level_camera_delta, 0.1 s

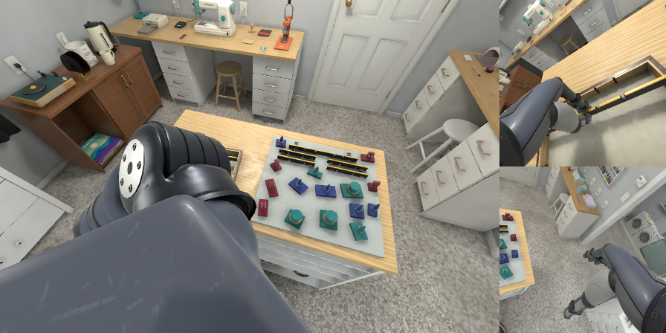R 447 237 37, 0 100 0, 88 0 47, 96, tips 15 -12 123, 21 106 124, 4 106 125, -13 107 122, -28 104 102. L -202 660 550, 3 100 2, -7 3 -100, 1, tips 15 -37 124, 24 -51 126, 6 -54 124, -10 -42 59, -22 -40 54. Base. Head 62 54. Camera 1574, 0 81 58, 100 0 0

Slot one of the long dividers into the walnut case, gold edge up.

R500500500 L500503500500500500499t502493498i500499500m500503499r500500500l500500501 B500500500 E500500
